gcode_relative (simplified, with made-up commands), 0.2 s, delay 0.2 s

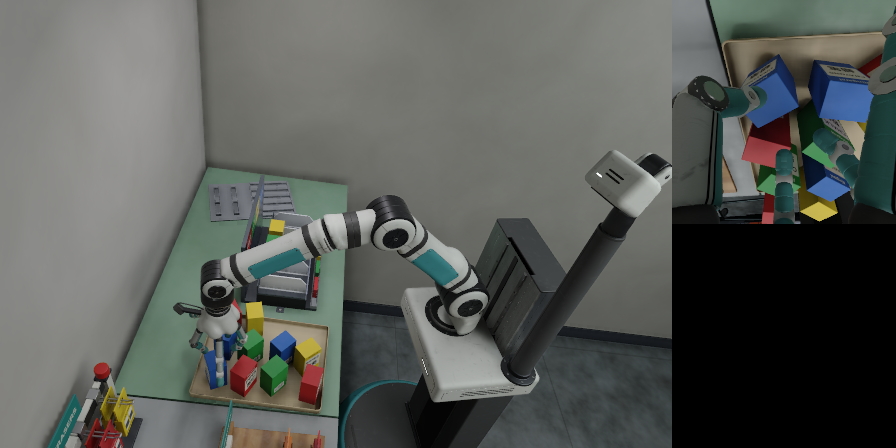R 693 15 140, 0 -1 -100, -94 -34 0, 58, tips 0 -37 147, 110 -36 132, 22 30 147, -22 30 147, -113 -37 129. Base. Camera 654 774 1228, -21 -73 -65, -98 16 13

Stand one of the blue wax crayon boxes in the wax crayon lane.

G91 G1 X0.0 Y0.0 Z0.0 A0.0 B0.0 C0.0 S58.5
